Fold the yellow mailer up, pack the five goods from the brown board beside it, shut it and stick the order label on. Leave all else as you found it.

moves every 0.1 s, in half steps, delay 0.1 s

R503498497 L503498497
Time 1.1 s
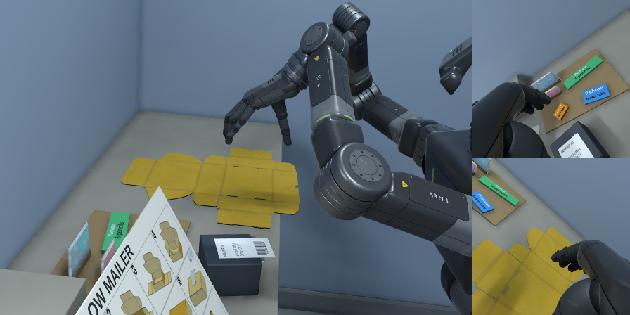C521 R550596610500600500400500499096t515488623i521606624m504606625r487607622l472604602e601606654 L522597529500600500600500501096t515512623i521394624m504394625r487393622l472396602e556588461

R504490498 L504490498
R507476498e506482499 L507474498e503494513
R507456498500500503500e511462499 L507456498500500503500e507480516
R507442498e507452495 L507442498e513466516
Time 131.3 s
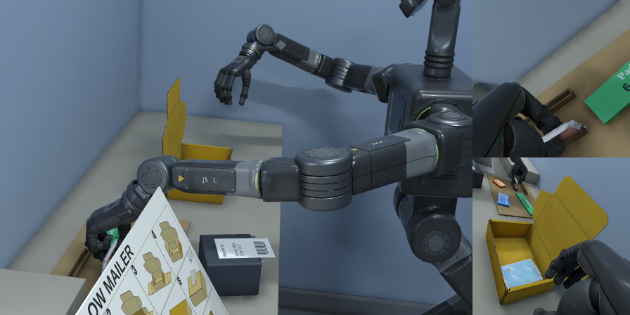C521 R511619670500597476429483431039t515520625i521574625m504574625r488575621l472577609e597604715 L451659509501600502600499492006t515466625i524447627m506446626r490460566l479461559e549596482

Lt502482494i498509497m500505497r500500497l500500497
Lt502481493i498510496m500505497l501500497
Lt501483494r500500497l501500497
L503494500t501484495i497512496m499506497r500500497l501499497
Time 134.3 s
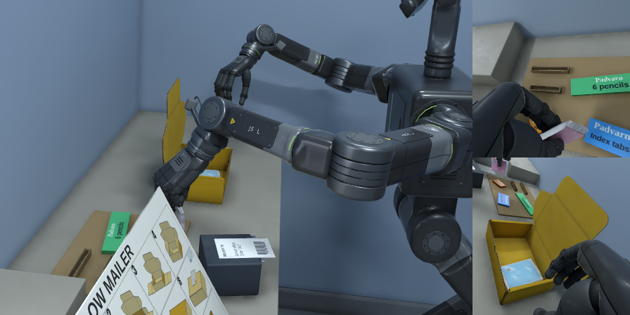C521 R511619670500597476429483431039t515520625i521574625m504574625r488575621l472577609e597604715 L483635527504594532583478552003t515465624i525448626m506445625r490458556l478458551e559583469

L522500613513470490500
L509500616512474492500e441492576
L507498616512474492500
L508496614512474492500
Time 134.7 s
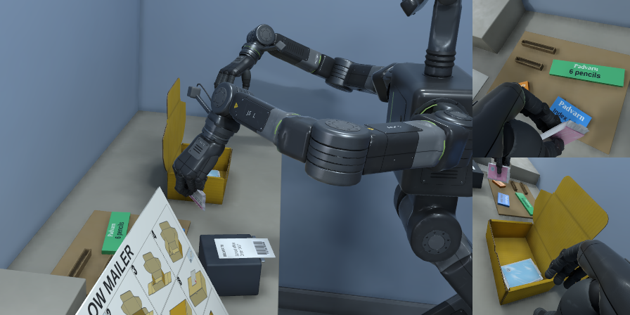C521 R510619670500597476429483431039t515520625i521574625m504574625r488575621l472577609e597603715 L488635549502590543567467566003t515465624i525448626m506445625r490458556l478458551e550582480

L508498614512476494500
L508498614512476494500e457500594
L506498613512474494500e465498595
L506498613512474494500e469500599
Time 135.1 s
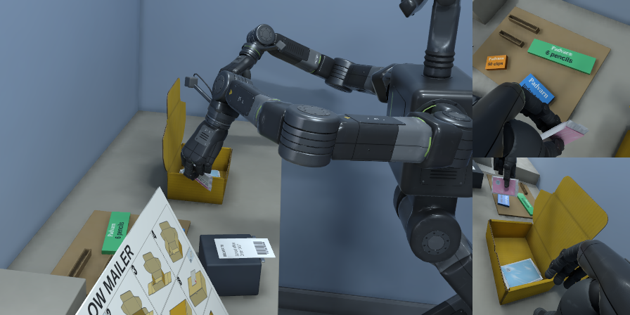C521 R511619670500597476429483431039t515520625i521574625m504574625r488575621l472577609e597604715 L489634573498587550553459574003t515465624i525448626m506445625r490458556l478458551e541582498

L506500613512474494500e475506601
L508500612511474493500t505484495i497511496r500499500e481508606
L508496612512474494500e489508606
L509500613512474494500e495508611
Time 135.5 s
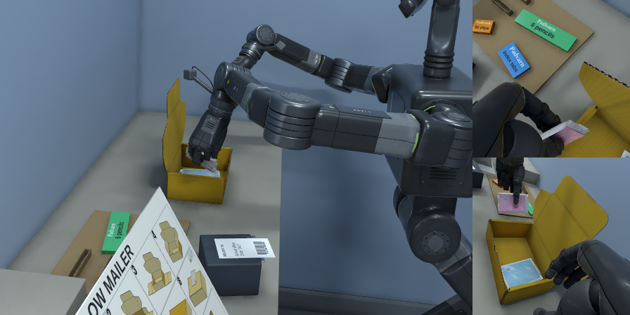C521 R511619670500597476429483431039t515520625i521574625m504574625r488575621l472577609e597604715 L490634596492583555537451579003t515465624i525448626m506445625r490458556l478458551e536582518

L508508612513474493500e502514609
L504526606518476494500e507528596
L502548597525480495500e508544579
L500568585529482495500
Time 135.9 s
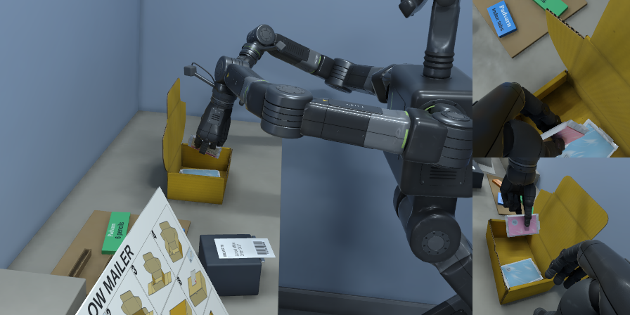C521 R511619670500597476429483431039t515520625i521574625m504574625r488575621l472577609e597604715 L490637619486578561520442579003t516465624i525448626m506446625r490457556l478458551e536585539

L498578573531482497500
L498574553527488496500
L499564533521492499500
L500552516516496500500
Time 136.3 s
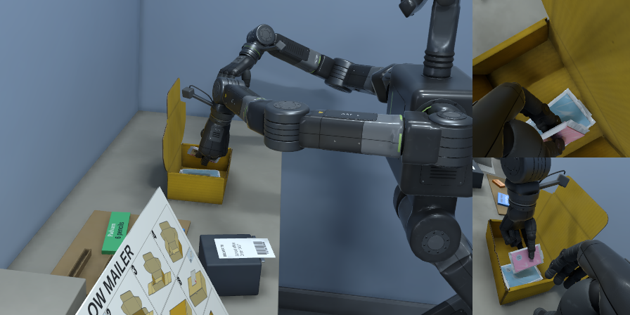C521 R511619670500597476429483431039t515520625i521574625m504574625r488575621l472577609e596604715 L490651635481566573508427568003t516465624i525448626m506446625r490457556l478458551e538597549

L502544507513498500500t503488496i497508497m500505498
L500524500508500499500t501496499i499503499m500502499
Lt500501500i500499500m500499500
L503498497t500501500i500499500m500498500
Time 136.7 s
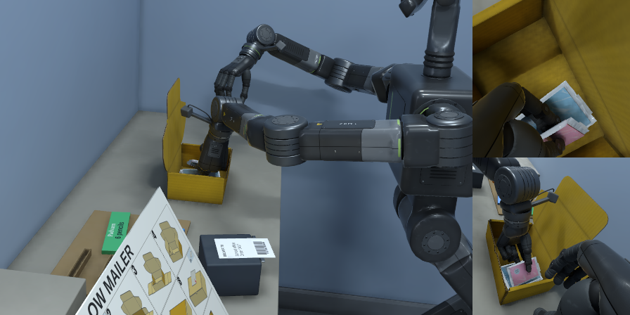C521 R511619670500597476429483431039t515520625i521574625m504574625r488575621l472577609e597604715 L490660638480559578507421561004t516465624i525447627m506446625r490457556l478458551e539604549

Lt500502500i500499500m500497500
Lt500502500i500498500m500497500
Lt500505500i500492500m500494500r500501501l500501501
Li499491499r500500503
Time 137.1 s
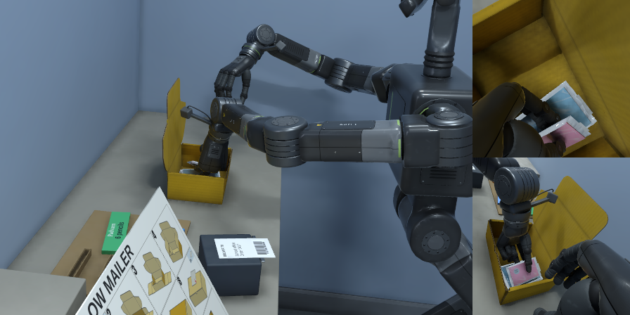C521 R511619670500597476429483431039t515520625i521574625m504574625r488575621l472577609e597604715 L490660638480559578507421561009t516467624i525445627m506443625r490457556l478458551e539605548

Lt499501500i499493499r500501504l500502505
Li499498499r500503505l501501504
Lm500498501r500502506l501502504
Lt500499500r500500504l501501504
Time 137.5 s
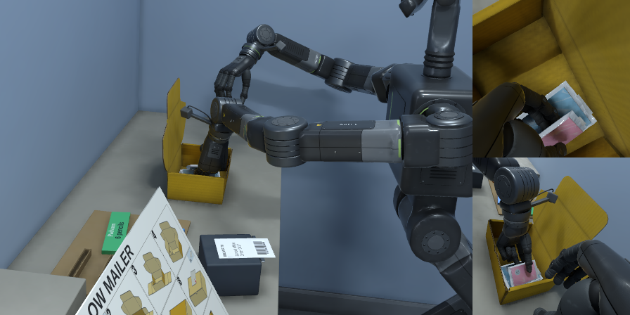C521 R511619670500597476429483431039t515520625i521574625m504574625r488575621l472577609e597604715 L490660638480559578507421561018t515470625i524437626m506439625r490458560l478460555e539605548

L501496496497500500500t500502500i499498500m500495501r500499503l500500504
L499488489482502503500m500494501r500500502
L495480481465504505500m500494500e508458548
L494480469462504505500t500506500i500494500m500491500r500501501e507460542
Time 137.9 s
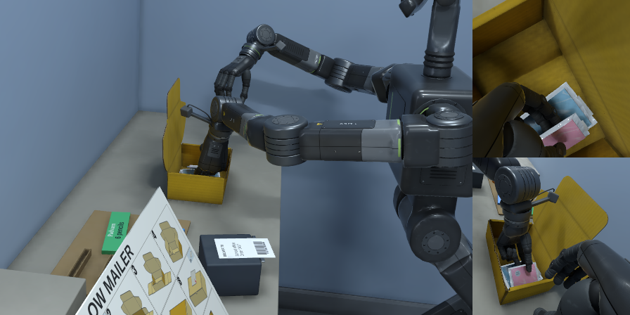C521 R511619670500597476429483431039t515520625i521574625m504574625r488575621l472577609e597604715 L490659637480562575507424565020t515471625i524436626m506436625r490459565l478461559e539603550

L496482461465502505500t500502500i500498500m500499500e505476525
L499460463465504505500t500507500i500493500m500495500
L503428471462508505500t500506500i500494500m500497500
L516412464465520505500
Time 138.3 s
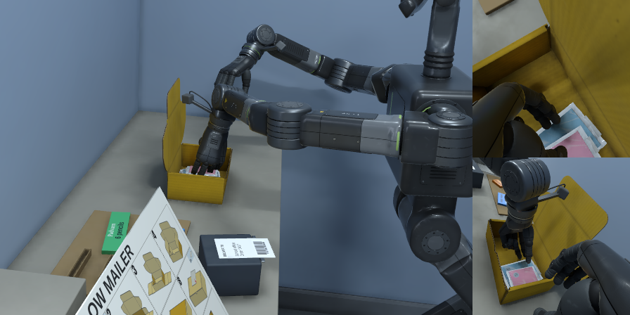C521 R511619670500597476429483432039t515520625i521574625m504574625r488575621l472577609e596604715 L488655630479579558512444582029t515475625i523432626m506430626r490460566l478461560e540597556

L528416446469532503500t500501500i500499500m500500499
L531428427473540501500t500501500i500499500m500499500
L526436420473544501500t500502500i500499500m500498500e485444429
L515454417476550504500t500504500i500496500m500496500
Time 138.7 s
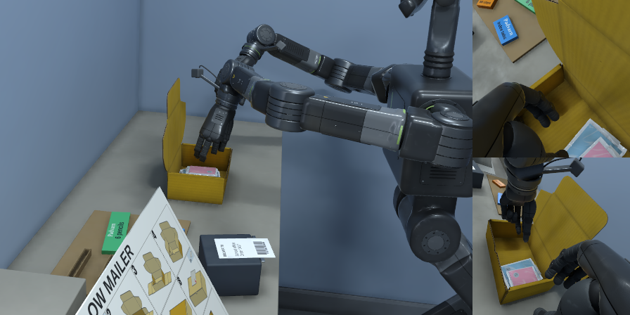C521 R511619670500597476429483432039t515520625i521574625m504574625r488575621l472577609e596604715 L493640620486590542530463588038t515479625i523427626m506427625r490460566l478461560e538585550

L504468416478556505500t500502500i500498500m500498500
L495482411479560506500t500505500i500495500m500495500
L489486409481562508500t500502500i500498500m500498500
L489488409481560508500t500506500i500494500m500494500e506476400
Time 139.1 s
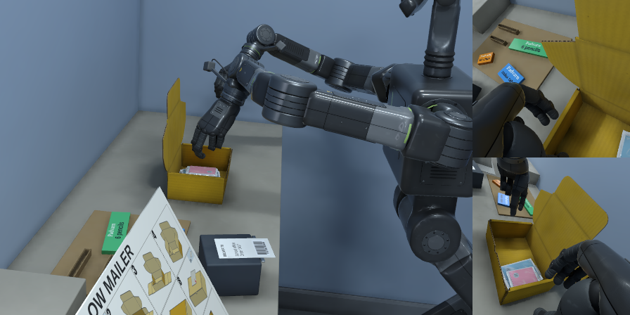C521 R511619670500597476429483431039t515520625i521574625m504574625r488575621l472577609e597604715 L494633603496595530562479575044t515483625i523424626m506424625r490460566l478461560e536578532

L489488409481560508500t501502500i500499500m500499500
L489488409481560508500t501507500i500494500m500494500
L489490409479560506500t500502500i500499500m500498500
L488494410479560506500t500507500i500493500m500493500
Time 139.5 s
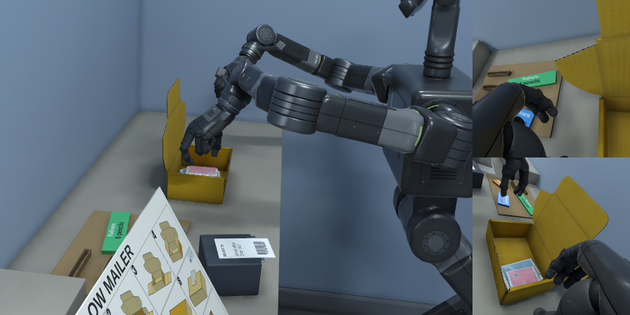C521 R511619670500597476429483431039t515520625i521574625m504574625r488575621l472577609e597604715 L491631585501598518589491545053t515487625i523419626m506419625r490460566l478461560e538574511

L487498415481560508500t500502500i500498500m500498500e532496413
L481508415484556507500t500507500i500493500m500493500
L477516414487552507500
L470534414492544504500
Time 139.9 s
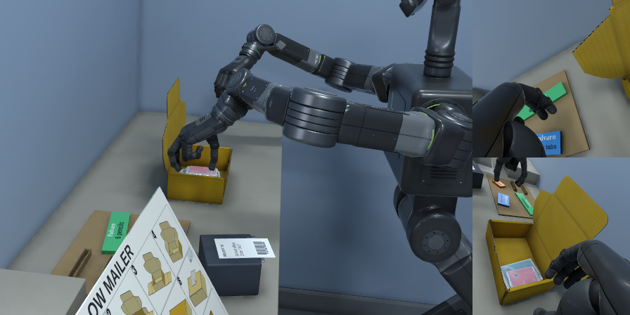C521 R511619670500597476429483432039t515520625i521574625m504574625r488575621l472577609e597603715 L488631567500600504600499506064t515493625i524414626m506414625r490460566l478461560e544574493

L461544415496536502500
L456554418499530502500e526536452
L457556429500526503500e520530465
L472538455502516501500
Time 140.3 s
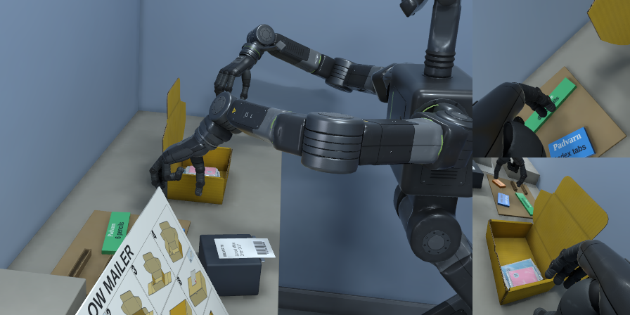C521 R511619670500597476429483431039t515520625i521574625m504574625r488575621l472577609e597604715 L480640550499600500598501479072t515497625i524410626m506410625r490460566l478461560e550580480

L489514481
hold
hold
hold
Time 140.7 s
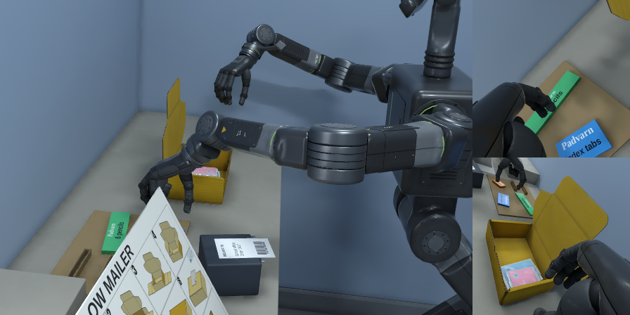C521 R511619670500597476429483431039t515520625i521574625m504574625r488575621l472577609e597604715 L476645544499600501596501472072t515497625i524410626m506410625r490460566l478461560e552583478

L503536500
L503572503499498502500
L503586503
L503568503
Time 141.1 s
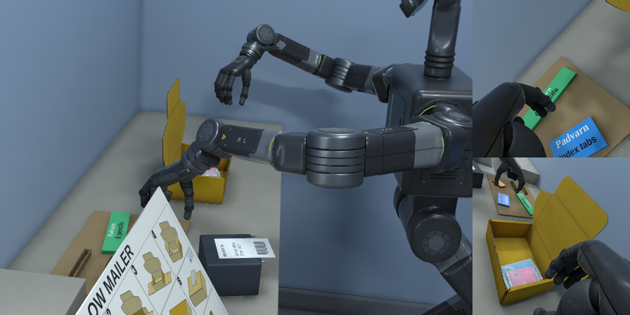C521 R511619670500597476429483431039t515520625i521574625m504574625r488575621l472577609e597604715 L477652545499600500596501473072t515497625i524410626m506410625r490460566l478461560e551586479

L504552501502500501500
L503540500e495516506
L501524498
hold
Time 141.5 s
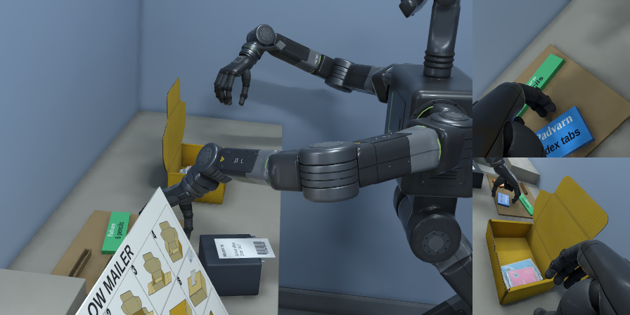C521 R511619670500597476429483431039t515520625i521574625m504574625r488575621l472577609e597604715 L477664545498600500596502473072t515497625i524410626m506410625r490460566l478461560e550592480

hold
hold
L503498497m500498501
Lt500498500i500501500m500503501
Lt500496500i500504500m500505501
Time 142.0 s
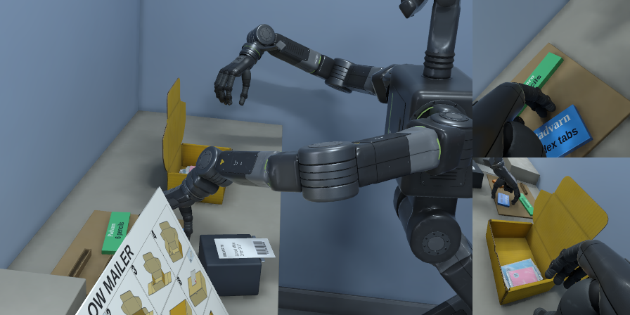C521 R511619670500597476429483431039t515520625i521574625m504574625r488575621l472577609e596604715 L477665545497600501596503473072t515497625i524410626m506410625r490460566l478461560e550592480

L501498498m500505500
Lt500496500i500504500m500505500
Lt500496500i500504500m500505500
Li500504500m500505500
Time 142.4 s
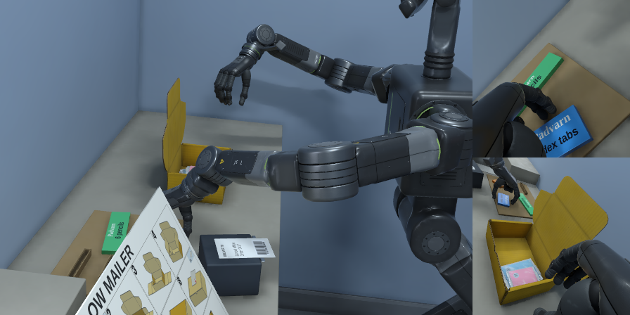C521 R511619670500597476429483431039t515520625i521574625m504574625r488575621l472577609e596604715 L477664545498600501596502473064t515493625i523414626m506415626r490460566l478461560e550592480

Lt500496500i500504500m500505500
Lt500496500i500504500m500505500
Lt500496500i500504500m500505500
Lt500501500i500505500m500505500
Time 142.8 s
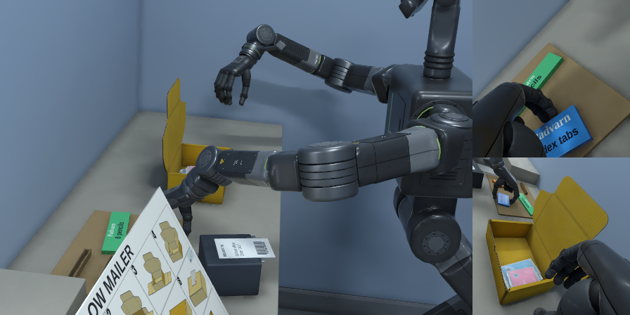C521 R511619670500597476429483431039t515520625i521574625m504574625r488575621l472577609e596604715 L477664545498600500596502473056t515491625i523419626m506420626r490460566l478461560e550592480

Li500505500m500506500
L501498498i500506500m500506500
Li500506500m500506500
Li500506500m500506500
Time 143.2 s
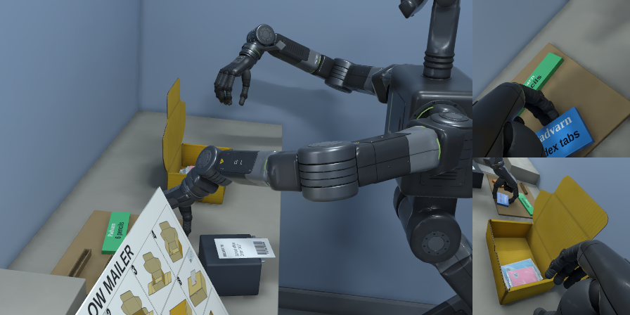C521 R511619670500597476429483431039t515520625i521574625m504574625r488575621l472577609e596604715 L477664545498600500596502473051t515491625i523426626m506426626r490460566l478461560e550592480

Li500506500m500506500
Li500506500m500506500
Lt500496500i500502499m500502499
Lt501488500i500503499m500503499r500500498l501500499
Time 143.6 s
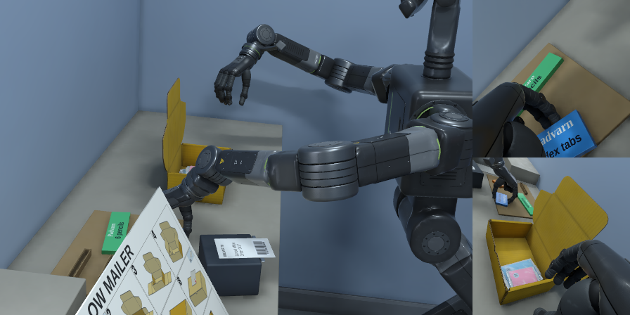C521 R511619670500597476429483431039t515520625i521574625m504574625r488575621l472577609e597604715 L477664545498600500596502473048t515494625i524431626m506431626r490460566l478461560e550592480

Lt501481498i499505498m500505497r500500497l501500497
Lt501481498i499507498m500506497
L501500496t501481498i499509498m500509497r500500497
Li499510498r500500497l500500498
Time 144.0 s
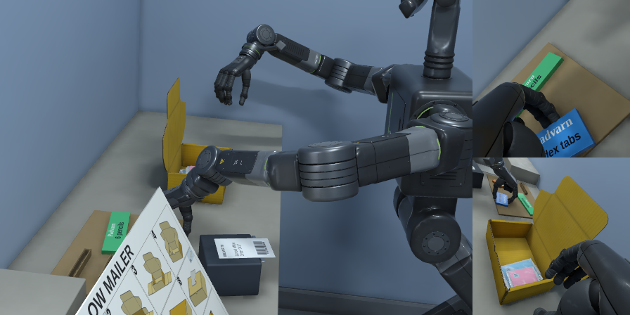C521 R511619670500597476429483431039t515520625i521574625m504574625r488575621l472577609e597604715 L477664545498600500596502473045t515490624i524430625m507430625r490460563l479461557e550592480

Ll500500498
L501498498t500482498r500500497l500500498
Lr500500497l501499498
L501496498
L501486498r500499498l500499498
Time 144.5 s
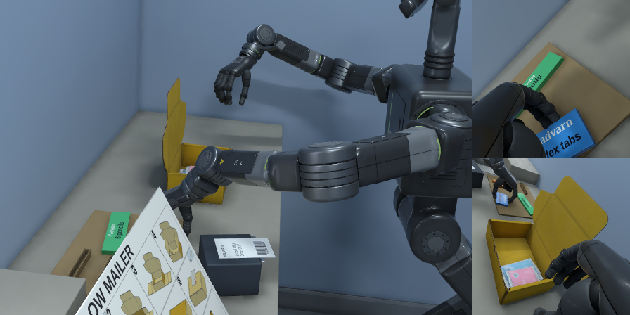C521 R511619670500597476429483431039t515520625i521574625m504574625r488575621l472577609e597604715 L477664545498600501596502473045t515490624i524431625m507431625r491460559l479460554e550592480

L501470498
L503446500
L503426500r499499499l500499498
L503412500
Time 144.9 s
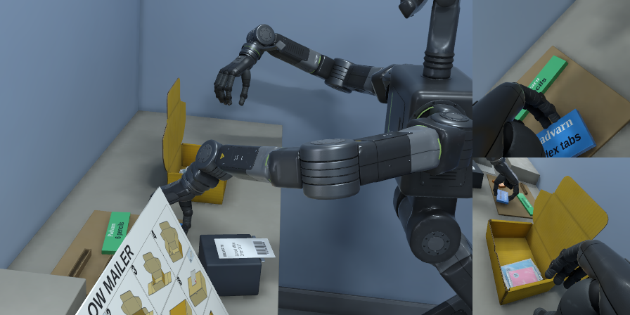C521 R511619670500597476429483431039t515520625i521574625m504574625r488575621l472577609e597604715 L477659545498600500596502473045t515490624i524431625m507431625r491459558l479459552e550590479

L503416500e507460495
L503444500t501482498r500499499e503472500
Le500484503
hold
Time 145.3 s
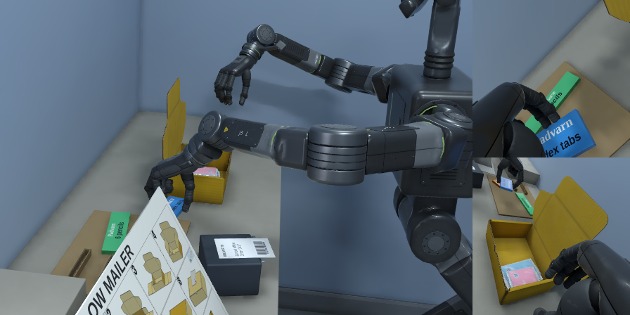C521 R511619670500597476429483431039t515520625i521574625m504574625r488575621l472577609e597604715 L477644545497600501596503473045t515490624i524431625m507431625r490458557l478458551e552583478

hold
hold
L521482535500496500500
L540464571500490503500
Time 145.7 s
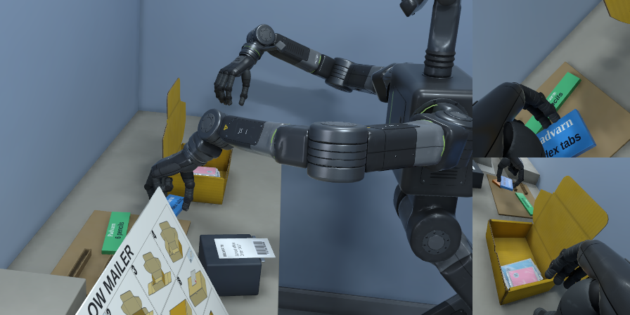C521 R511619670500597476429483431039t515520625i521574625m504574625r488575621l472577609e597603715 L477644545498600500596502473045t515490624i524431625m507431625r490458556l478458551e552582478

L551454596500488503500
L551458596500488503500
L543468599500490500500e463474571
L534476602499490502500e462474582
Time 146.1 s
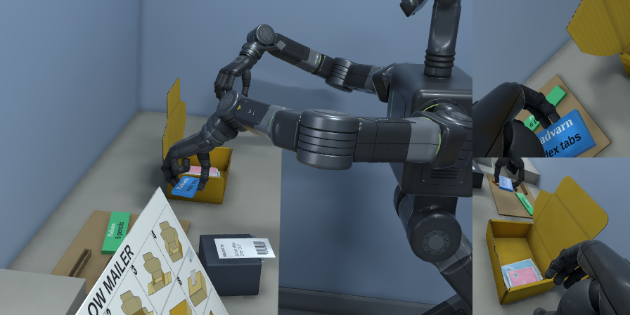C521 R511619670500597476429483431039t515520625i521574625m504574625r488575621l472577609e597603715 L485637561496600501598504480045t515490624i524431625m507431625r490458556l478458551e547579486

L523488606499492502500e461484592
L514496609502492501500e463498604
L509504613502494501500e469502606
L508506612502494501500e475504611
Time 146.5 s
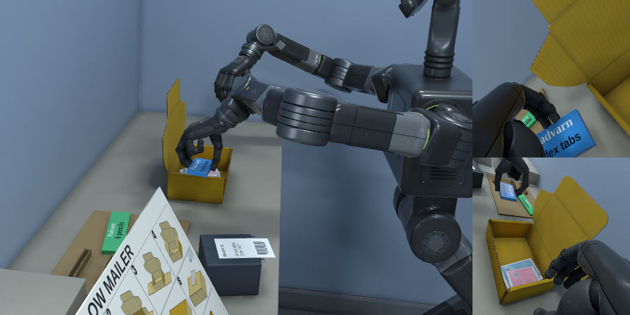C521 R511619670500597476429483431039t515520625i521574625m504574625r488575621l472577609e597604715 L490634583496600500599504486045t515490624i524431625m507431625r490458556l478458551e540575503

L506508610502494501500e481510616
L504510609502492501500t502482498r500499500e489512615
L504524601500494503500
L503542585500494503500
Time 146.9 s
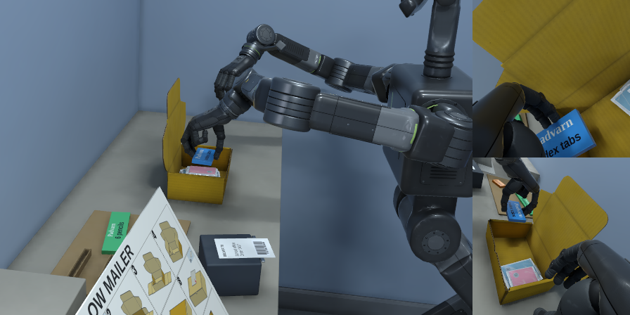C521 R511619670500597476429483431039t515520625i521574625m504574625r488575621l472577609e597604715 L491637606495600500599505491045t515490624i524431625m507431625r490458556l478458551e536577526

L499572546
L495592506e498554524
L494598485e498552506
L497586485
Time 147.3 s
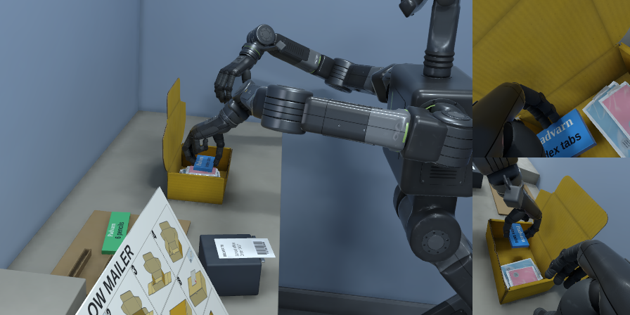C521 R511619671500597476429483432039t515520625i521574625m504574625r488575621l472577609e596604715 L491650617495600500600505494045t516491624i524431625m507431625r490457556l478458551e536585539

L499566492
L501546496t501486499i499507498m499506498
L503524497t500495500i500502500m500502500
L503510497t500501500i500499500m500499500
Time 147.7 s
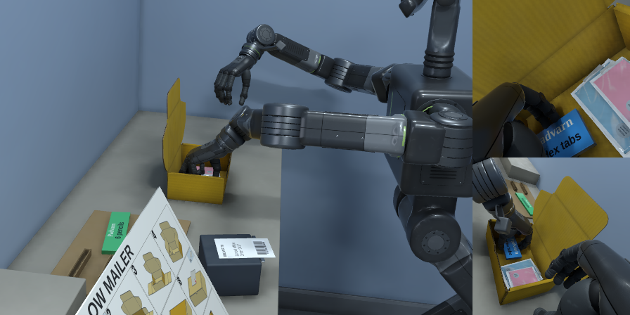C521 R511619670500597476429483431039t515520625i521574625m504574625r488575621l472577609e597604715 L490664615494600500600506494045t516491624i524431625m507431625r490457556l478458551e536594539

Lt500501500i500499500
Lt500502500i500498500m500498500
Lt500503500i500498500m500498500
Lt500506500i500493500m500493500r500501501l500501501
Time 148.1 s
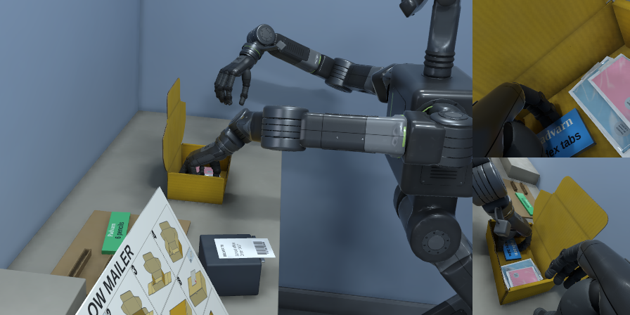C521 R511619670500597476429483432039t515520625i521574625m504574625r488575621l472577609e597604715 L490665615495600501600505494048t516492624i524429626m507429626r490457556l478458551e536594539

Lt500512499i500484499m500483499r500502504
Lt499515499i500484499l500501504
Lt499515499r500501507l500501503
Li500496500l501501506
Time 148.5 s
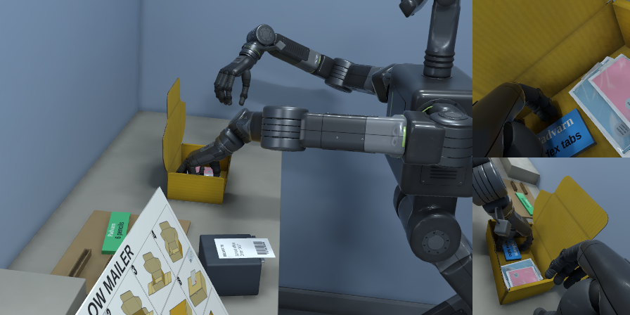C521 R511619670500597476429483431039t515520625i521574625m504574625r488575621l472577609e596604715 L490665615495600501600505494069t516498624i524415625m507414625r490459559l478459552e536594539

Ll500500503
Lt499503500r500500502l500500503
Lt499501500r500500502l500500502
Lt499500500
Lt499499500
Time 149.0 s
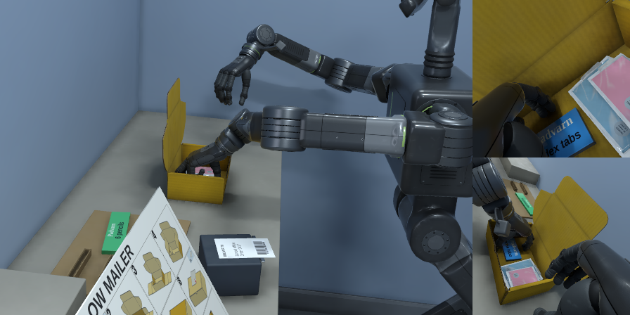C521 R511619670500597476429483431039t515520625i521574625m504574625r488575621l472577609e597604715 L490666615495600501600505494081t515507624i524411625m507411625r490459565l478460558e536595539

Lt500498500
Lt500497500l501501501
Lt500496500
Lt500495501
Lt500494501
hold
Lt500493501
hold
Lt500492501
Lt500492501
Lt500491501
hold
Lt501491501
Lt501491501
Lt501491502
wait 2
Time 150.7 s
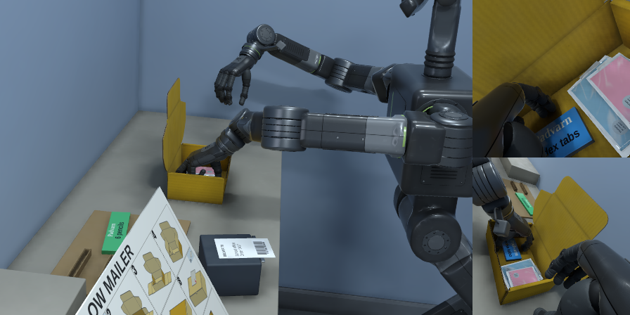C521 R511619670500597476429483431039t515520625i521574625m504574625r488575621l472577609e596604715 L490665616495600501600505493076t514502624i524411625m507411625r490459566l479461560e536595539

hold
hold
hold
Lt502492500
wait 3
Lt501494501
Lt501495501
hold
hold
Lt501496500
hold
L501494496
L503458497t501497500
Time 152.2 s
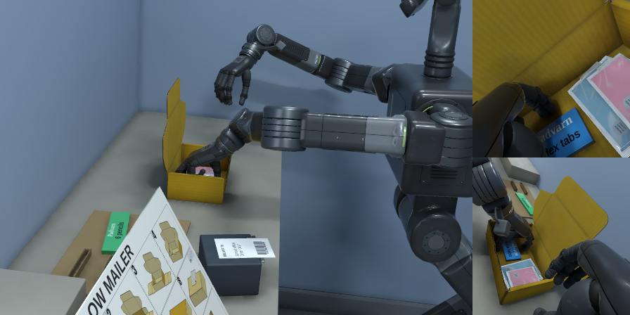C521 R511619670500597476429483431039t515520625i521574625m504574625r488575621l472577609e596604715 L490665615495600501600505493074t515500624i524411625m507411625r490459566l479461560e536595539

L505416497e498448493
L510388498t500502500e499430492
L515384494t499501500
L513394474498498499500t499500500
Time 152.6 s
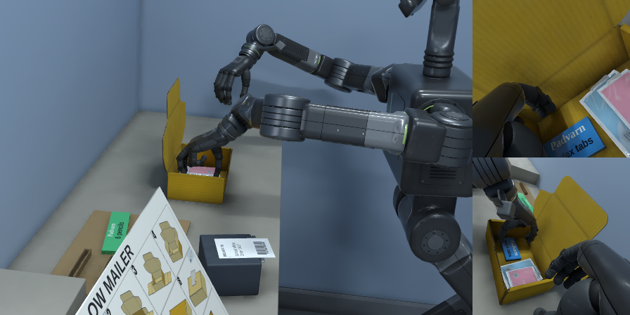C521 R510619670500597476429483431039t515520625i521574625m504574625r488575621l472577609e597604715 L490652615494600500600506494071t516497624i524411625m507411625r490459566l479461560e535586537

L509408448500494497500t499497500i500501500
L500438418500490497500t500496500i500503500m499502500e504460431
L495466398501486498500t500498500i500501500m499500500e506474420
L492484388500484497500e509484412
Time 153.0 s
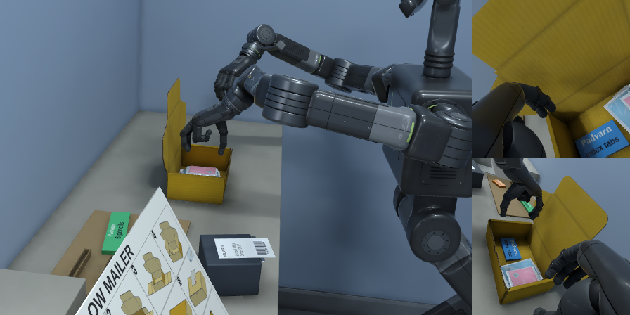C521 R511619670500597476429483432039t515520625i521574625m504574625r488575621l472577609e596604715 L492634606495600500600505497070t515496624i524412625m507411625r490459566l479461560e536576528

L492488386500484497500m500500501e512490415
L491488387500486497500e517494416
L490488389500486497500e522492415
L480494391500484497500t500499500
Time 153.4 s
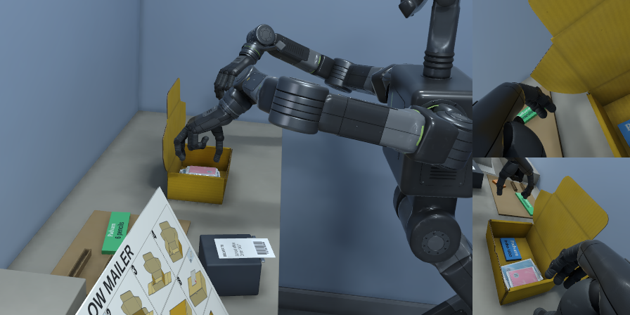C521 R511619670500597476429483431039t515520625i521574625m504574625r488575621l472577609e597604715 L490632584496600500600504508068t515495624i524412625m506411626r490459566l479461560e538573510

L466500396500484497500
L445510406
L428520421
L414528438500504500500e499522492
